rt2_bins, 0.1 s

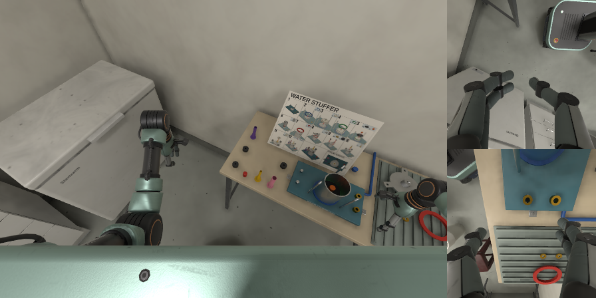R 297 -621 918, 0 -1 -100, 90 -43 0, 119, tips 0 -69 146, 12 67 147, -12 67 147. L 496 216 991, 0 -1 -100, -100 1 0, 24, tips 0 21 145, 12 -20 146, -12 -20 147. Base. Head 0 57. Camera 119 9 1654, 54 0 -84, 0 -100 1

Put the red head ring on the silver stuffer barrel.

0 128 127 128 128 128 128 15 128 128 128 128 128 128 128 128 128 128 127 128 128 128 128 206 128 128 128 128 128 128 128 128 128 134 110 125 128 128
